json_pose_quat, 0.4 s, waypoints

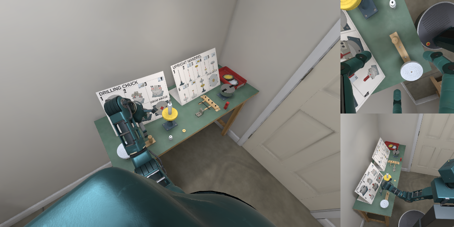R 239 450 206, 1 0 -100, -93 -37 -1, 115, tips 0 -66 153, 57 33 153, -57 33 152. Base. Head 46 52. Camera 82 54 825, 42 44 -79, 72 -69 0
{"arm": {"position": [0.239, 0.450, 0.206], "rotation": [0.002, -0.829, 0.560, -0.004], "gripper": 0.115, "thumb": [0.000, -0.066, 0.153], "index": [0.057, 0.033, 0.153], "middle": [-0.057, 0.033, 0.152]}, "base": [0.000, 0.000, 0.000], "head": [0.806, 0.913]}

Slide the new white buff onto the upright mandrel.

{"arm": {"position": [0.130, 0.456, 0.129], "rotation": [0.001, -0.882, 0.472, 0.000], "gripper": 0.116, "index": [0.056, 0.033, 0.153], "middle": [-0.058, 0.033, 0.152]}}
